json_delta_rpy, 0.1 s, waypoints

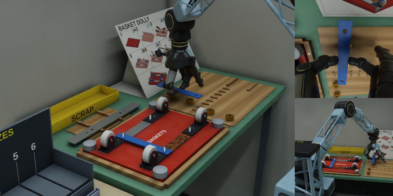R 796 -285 42, 0 -5 -100, 6 -100 5, 22, tips 0 -26 157, 30 94 177, 0 20 160, -30 108 170. Base. Camera -117 961 695, 60 -69 -40, -76 -65 1

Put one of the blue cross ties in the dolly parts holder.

{"arm": {"position": {"x": -5.1, "y": -11.2, "z": -24.0}, "rotation": {"roll": -1.4, "pitch": 0.0, "yaw": 0.0}, "grip": 0.05, "thumb": {"thumb_x": 0.0, "thumb_y": 5.0, "thumb_z": -2.0}, "index": {"index_x": 0.0, "index_y": -0.1, "index_z": 0.1}, "middle": {"middle_x": 0.0, "middle_y": -8.0, "middle_z": -3.0}, "ring": {"ring_x": 0.0, "ring_y": -0.3, "ring_z": 0.2}}, "base": {"forward": -0.3, "left": 0.0, "turn_left": 0.0}}
